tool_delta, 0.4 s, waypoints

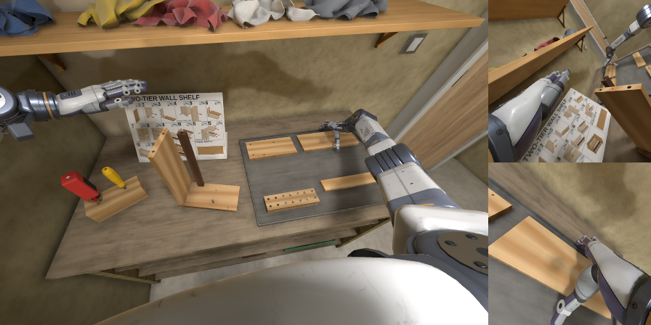R 434 639 646, 0 100 -4, -18 4 98, 96, tips 15 -36 106, 21 130 107, 4 130 108, -13 131 104, -30 124 84. L -329 314 404, 41 85 32, -67 52 -53, 30, tips 55 -104 75, 27 -144 97, 4 -153 102, -18 -145 97, -40 -123 85. Base. Head -14 52. Camera 666, 0 79 61, 100 0 0

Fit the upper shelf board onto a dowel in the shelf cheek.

R500500511500499501500t500500500i500501500m500500500r500500500l500501499 L500500500500500500499i500501501m500500501r501501501 B500500500 E501500
